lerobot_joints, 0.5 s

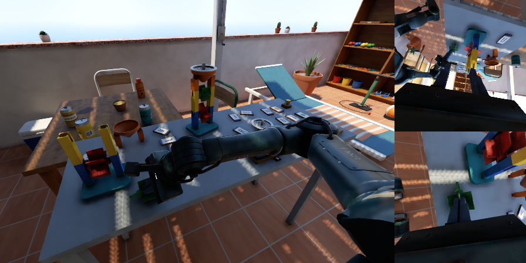R joints 75 39 -84 126 -128 65 -9, 428 -22 57, 43 44 -79, 86 5 50, 2. L joints 73 55 -38 80 -62 103 126, 481 280 259, 1 -73 -68, 100 2 0, 44. Torso joints 335. Base. Head -23 34. Camera 111 -35 442, 76 -32 -56, -39 -92 0
{"right_j1.pos": 75.1, "right_j2.pos": 39.3, "right_j3.pos": -84.5, "right_j4.pos": 125.5, "right_j5.pos": -127.5, "right_j6.pos": 65.1, "right_j7.pos": -9.3, "right_grip.pos": 2, "left_j1.pos": 73.4, "left_j2.pos": 55.3, "left_j3.pos": -37.7, "left_j4.pos": 80.5, "left_j5.pos": -62.2, "left_j6.pos": 103.5, "left_j7.pos": 126.3, "left_grip.pos": 40, "t1.pos": 335.4, "forward.pos": 0.0, "left.pos": 0.0, "turn_left.pos": 0.0, "pan.pos": -23.0, "tilt.pos": 34.3}

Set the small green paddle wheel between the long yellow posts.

{"right_j1.pos": 82.7, "right_j2.pos": 34.9, "right_j3.pos": -78.8, "right_j4.pos": 124.1, "right_j5.pos": -119.4, "right_j6.pos": 71.6, "right_j7.pos": -8.7, "right_grip.pos": 0, "left_j1.pos": 73.4, "left_j2.pos": 55.3, "left_j3.pos": -37.7, "left_j4.pos": 80.5, "left_j5.pos": -62.2, "left_j6.pos": 103.5, "left_j7.pos": 126.3, "left_grip.pos": 40, "t1.pos": 335.4, "forward.pos": 0.1, "left.pos": 0.0, "turn_left.pos": 0.0, "pan.pos": -23.0, "tilt.pos": 34.3}
